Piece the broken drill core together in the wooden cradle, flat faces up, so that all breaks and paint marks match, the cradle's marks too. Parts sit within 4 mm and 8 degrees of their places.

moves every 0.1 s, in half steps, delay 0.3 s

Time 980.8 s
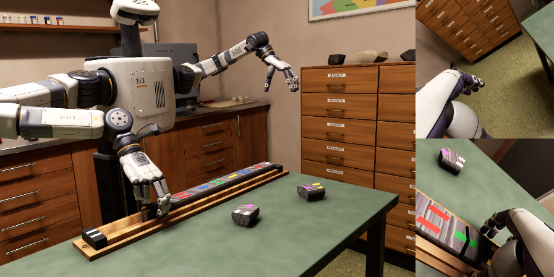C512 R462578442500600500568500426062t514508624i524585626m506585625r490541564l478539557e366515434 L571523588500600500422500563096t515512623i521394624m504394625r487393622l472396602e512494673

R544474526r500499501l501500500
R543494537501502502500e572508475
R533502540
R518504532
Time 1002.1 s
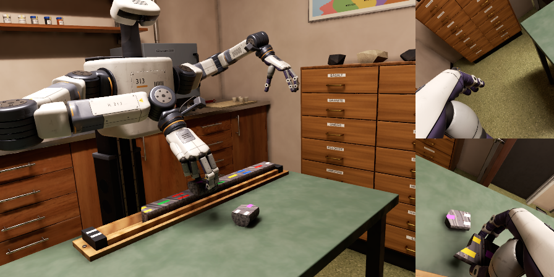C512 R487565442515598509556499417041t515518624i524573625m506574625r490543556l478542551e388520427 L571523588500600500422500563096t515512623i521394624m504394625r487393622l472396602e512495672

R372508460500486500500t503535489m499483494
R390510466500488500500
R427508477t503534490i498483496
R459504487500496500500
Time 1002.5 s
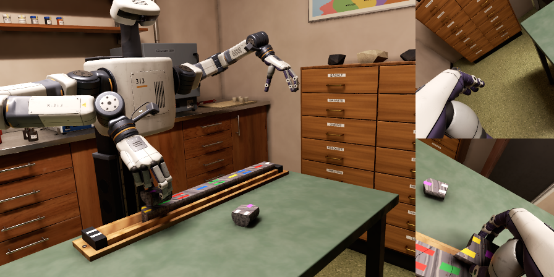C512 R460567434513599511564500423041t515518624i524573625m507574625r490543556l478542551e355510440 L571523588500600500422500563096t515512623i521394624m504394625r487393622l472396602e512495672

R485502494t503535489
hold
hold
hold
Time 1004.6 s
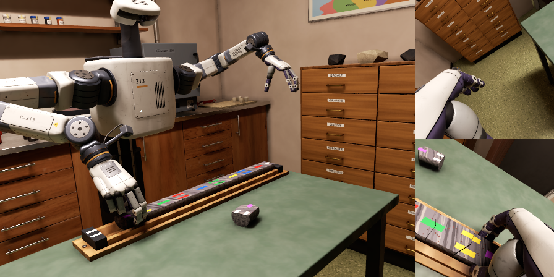C512 R451579432513598512568500426043t515516624i524574625m506575626r490543556l478542551e348507444 L571523588500600500422500563096t515512623i521394624m504394625r487393622l472396602e512495672

Rt500492500i500509500m500509500r500498506l500499503
Rt500496500i500505500m500505500r500499504l500499504
Rt500501500r500499503l500499502
R500490500r500500502l501498504
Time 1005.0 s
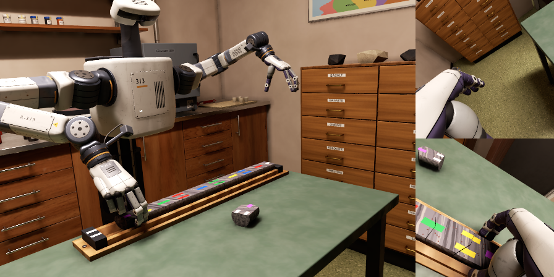C512 R451579432513598512568500426063t515507625i524585626m506585626r490542559l478541553e349507444 L571523588500600500422500563096t515512623i521394624m504394625r487393622l472396602e512495672

R500476500
R503450500r500500502l501499503
R511434501498500501500r500500502
R538438502497496503500r500500502l500500502
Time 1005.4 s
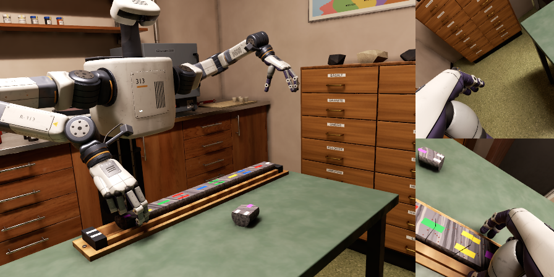C512 R452577432513598512568500426062t515508625i524585626m506585626r490541562l479539557e348507445 L571523588500600500422500563096t515512623i521394624m504394625r487393622l472396602e512495672

R571458504495492504500r500500502
R609480504495488507500e604544428
R633494502494486508500r500499501e639544423
R647500503491484508500e658538431
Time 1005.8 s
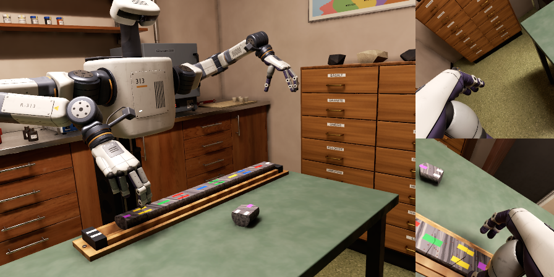C512 R458566432511599510569500428062t515508625i524585626m506585626r490541565l479539560e352509441 L571523588500600500422500563096t515512623i521394624m504394625r487393622l472396602e512495672

R650504507491484508500
R651508508491484508500
R647514506492484506500
R637518507491484505500
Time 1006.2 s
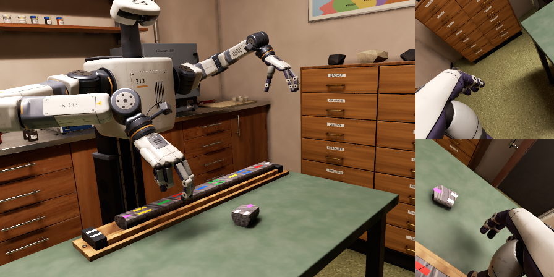C512 R484566433505600506576500435062t515508625i524585626m506585626r490540566l479539560e381517428 L571523588500600500422500563096t515512623i521394624m504394625r487393622l472396602e512495672

R616520506491486505500
R578514504
R542508501497496500500
R514502499
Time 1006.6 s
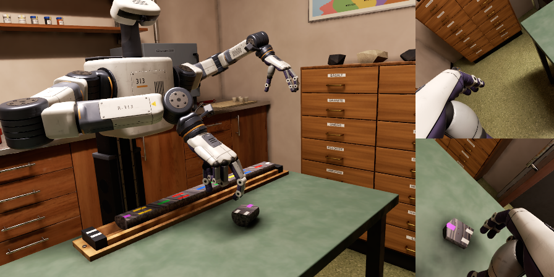C512 R510569434500600502583501444062t515508625i524585626m506585626r490540566l479539560e409521426 L571523588500600500422500563096t515512623i521394624m504394625r487393622l472396602e512495672

R504502499499498498500
hold
hold
hold
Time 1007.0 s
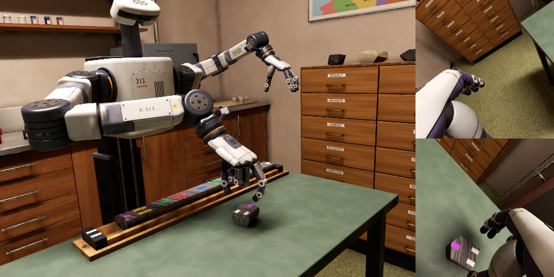C512 R516570434500600500584500445062t515508625i524585626m506585626r490540566l479539560e414522427 L571523588500600500422500563096t515512623i521394624m504394625r487393622l472396602e512495672

R502516506e503500500
R506534511499502498500
R510550512
R509552511500502500500
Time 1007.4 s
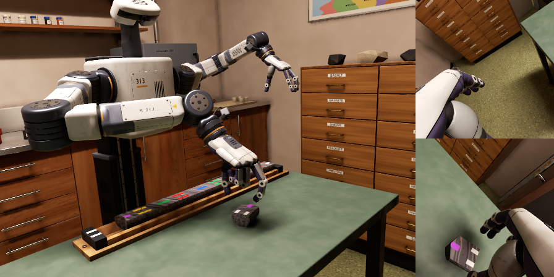C512 R516570434500600500584500445062t515508625i524585626m506585626r490540566l479539560e414522427 L571523588500600500422500563096t515512623i521394624m504394625r487393622l472396602e512495672

R506546508
R503532503
R500518500
hold
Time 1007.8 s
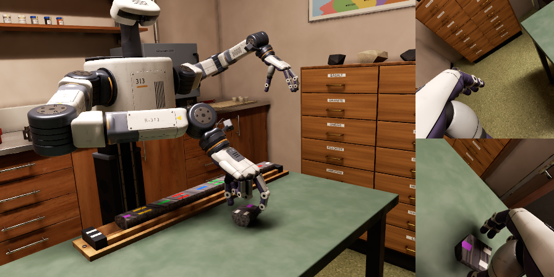C512 R518580436500600500583500444062t515508625i524585626m506585626r490540566l479539560e416526428 L571523588500600500422500563096t515512623i521394624m504394625r487393622l472396602e512495672

hold
hold
Rt500511500i500489500m500488500
hold
Rt500511500i500488500m500487500
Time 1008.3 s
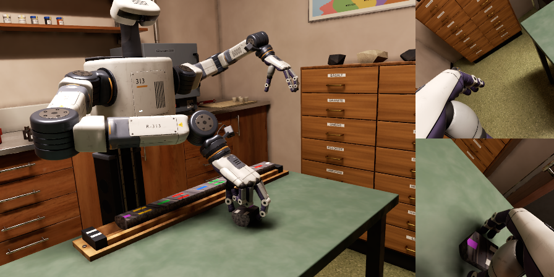C512 R518582436500600500583500444062t515508625i524585626m506585626r490540566l479539560e417528428 L571523588500600500422500563096t515512623i521394624m504394625r487393622l472396602e512495672

Rt500505500m500497500
Rt501507499i499496499m500495498l500500499
Rt502526494i498489497m500488495r500501498l501500498
Rt504541486i498481494m499481492r500500497l501500497
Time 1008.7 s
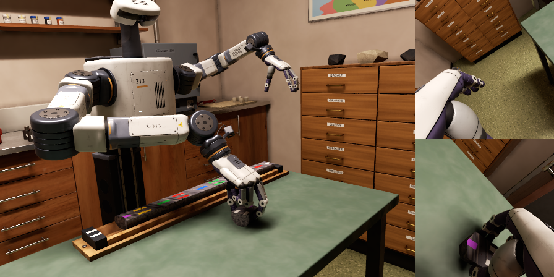C512 R518582436500600500583500444044t515516625i524575626m506575626r490540566l479539560e417528428 L571523588500600500422500563096t515512623i521394624m504394625r487393622l472396602e512495672

Rt504544483i498479494m499479492r500500497
R500494500t504545482i498476493m499477491r500500497l501500497
R500482500t504544483r500500497
R498454501r500500497l501501498
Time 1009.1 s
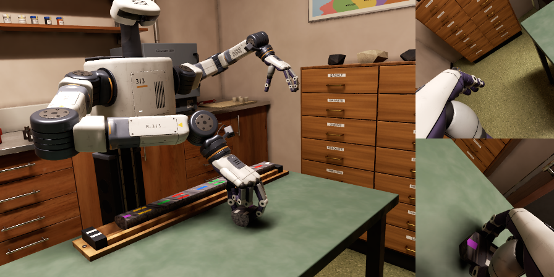C512 R518582436500600500583500444041t515518624i524574625m506574625r490540563l479539557e417528428 L571523588500600500422500563096t515512623i521394624m504394625r487393622l472396602e512495672

R494422499t504543484i497477494m499478492r500500497l500500498e496464493
R476412496500502500500t504539486i497479495m499479493l500500498e481456490
R448430491500506500500t504536488i498481496m499481494r500501497l500500498e454464488
R413462486500508500500t503533490i498483496m499483495l500501498e416478489
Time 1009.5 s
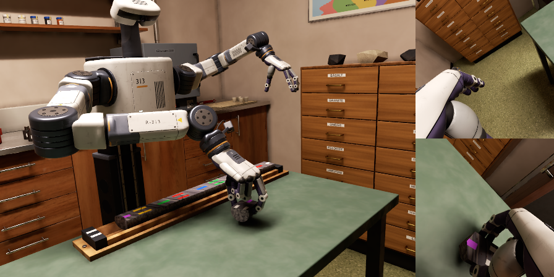C512 R518575436500600500583500444041t515518625i524574625m507574625r491540560l480539554e416525428 L571523588500600500422500563096t515512623i521394624m504394625r487393622l472396602e512495672

R381484478500510500500t503530491i499484496m499484495e387486494
R362494473500512500500t502528493i498485497m499485496r499501499l500501499e365482502
R355498474501512502500t502526494i499486497m499486496l500501499
R353500475503514500500t502527493m499485495r499501499
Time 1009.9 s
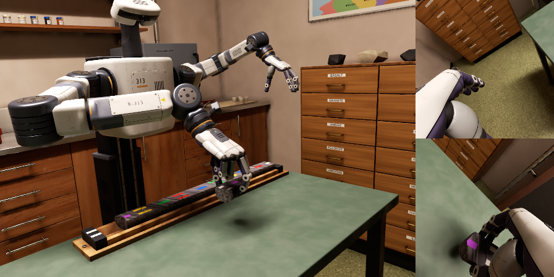C512 R503565434500600499580499441041t515518625i524574626m506574626r491541557l479540552e402519426 L571523588500600500422500563096t515512623i521394624m504394625r487393622l472396602e512495672

R353500475501514502500t503528493r500501499l500501499
R356504476500514500500t503532490i498484496m500484494r500502499
R355508474500512500500t504539487i498480495m500481493
R362510476500512500500t504541485i498479494m499480492
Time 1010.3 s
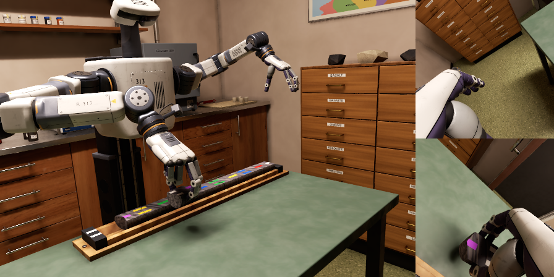C512 R475565429500600500575500433042t515517624i524574626m506574626r490542556l478541551e374515430 L571523588500600500422500563096t515512623i521394624m504394625r487393622l472396602e512495672

R374510479501510502500t504542484i498478494m499479492
R405510485501508502500t504542485i497479494
R441506488t504540486
R472504494500502500500t504537488i498481495m499481493
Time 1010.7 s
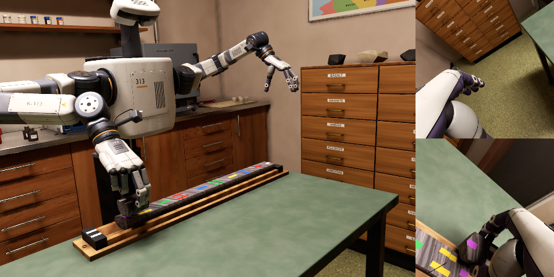C512 R449567424501600500569499428041t515518624i524574626m506574625r490543556l478542551e349508444 L571523588500600500422500563096t515512623i521394624m504394625r487393622l472396602e512495672

Rt503534490i499483496m499483494
Rt503532491i499484496m499484495
Rt503530492i498485497m499485495
Rt502528493i498486497
